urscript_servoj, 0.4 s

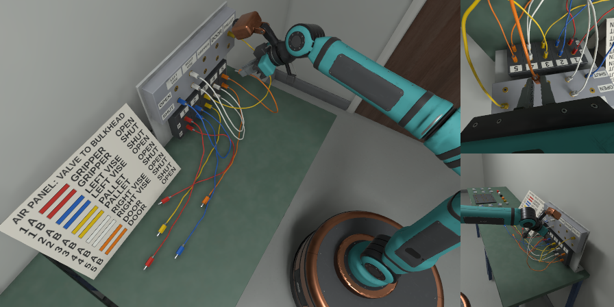R joints 10 1 92 26 49 -38, 805 -52 237, 67 22 -71, -31 95 1, 14. Camera 429 518 897, 29 -39 -87, -78 -62 2
servoj([0.1702, 0.0103, 1.5987, 0.4546, 0.8636, -0.6558])
rq_move(222)

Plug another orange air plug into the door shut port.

servoj([0.1366, 0.1043, 1.5219, 0.2726, 0.7571, -0.3869])
rq_move(254)
